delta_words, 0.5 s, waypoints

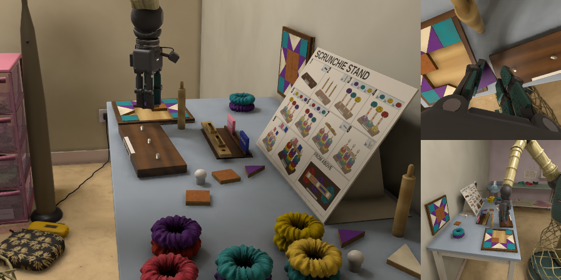R -162 383 1298, 0 100 0, -32 0 -95, 34. Base. Camera 474, 1 36 93, 100 -3 0

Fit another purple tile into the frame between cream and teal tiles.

R left 29 up 5 away 58 ccw 42 close 4 B500500500
